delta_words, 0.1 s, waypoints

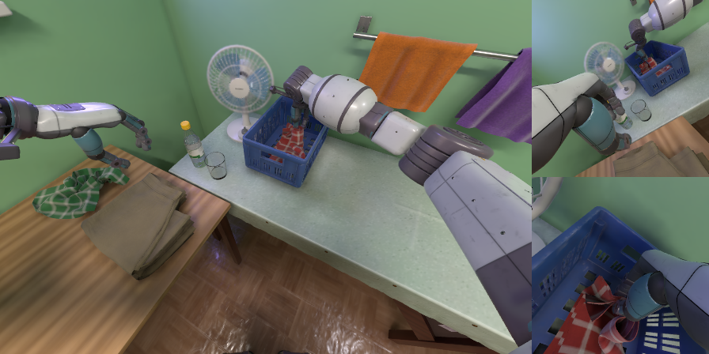R 145 541 718, -3 99 -15, 50 15 85, 0, tips 21 44 154, 30 63 155, 4 64 155. L -326 327 336, 8 98 15, -49 17 -85, 40, tips 22 -28 153, 30 -88 154, 6 -88 155. Base. Head 0 52. Camera 1384, 0 78 62, 100 0 0

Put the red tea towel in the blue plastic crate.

R up 1 ccw 1 open 1t505541482i498477488m502487493 L right 0 tipnear 1 cw 1 open 1t500500500i500500500m500500500 B500500500 E495498
